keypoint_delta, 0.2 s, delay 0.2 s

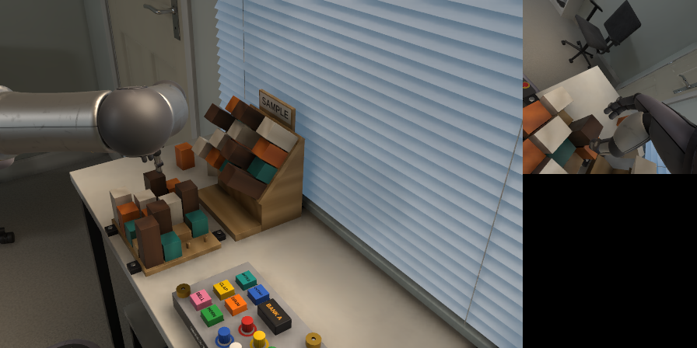R -232 534 941, 3 100 3, -55 -1 83, 45, tips 12 10 104, 21 67 105, 6 68 105, -8 35 50. Base. Camera 1390, 0 51 86, 100 0 0

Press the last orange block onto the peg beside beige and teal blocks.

R511397484502499495496499502t500499500i499503500m500502500r500499506 B500500500
